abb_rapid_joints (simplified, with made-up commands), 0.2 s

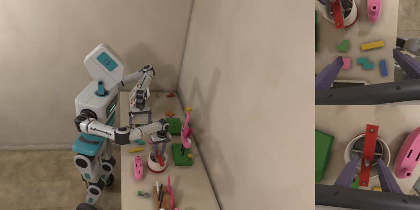R joints 103 21 -106 78 -76 82 -68, 533 -107 138, 1 0 -100, -85 -52 0, 48. L joints 118 26 -98 119 108 -72 31, 354 16 220, 11 -18 -98, -86 -50 0, 128. Torso joints 399. Base. Camera 650 -1255 1343, -12 81 -57, 97 22 11
T_ROB_R: MoveAbsJ [103.1,21.0,-106.3,77.5,-75.8,81.7,-67.9], v10, fine, tool0;
T_ROB_R: g_MoveTo 48.3;
T_ROB_L: MoveAbsJ [117.7,26.2,-98.0,119.1,107.7,-72.1,31.2], v10, fine, tool0;
T_ROB_L: g_MoveTo 127.9;
Set_torso [399.0];
Set_base [0.0,0.0,0.0];

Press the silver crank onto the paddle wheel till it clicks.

T_ROB_R: MoveAbsJ [106.3,21.6,-104.5,77.2,-73.7,85.4,-66.6], v200, fine, tool0;
T_ROB_R: g_MoveTo 64.3;
